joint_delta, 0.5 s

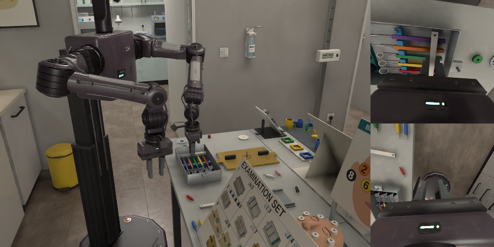R joints 101 65 -116 109 -76 0 -5, 419 -326 157, -4 -2 -100, -67 -74 4, 30. L joints 84 19 -118 94 -61 -7 17, 418 65 39, -1 0 -100, -54 84 0, 13. Torso joints 854. Base. Camera 839 -1134 709, -33 87 -38, 94 34 -3

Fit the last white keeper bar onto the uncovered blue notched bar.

R498491500491503502485506 L503502502503497502501515 B500500500
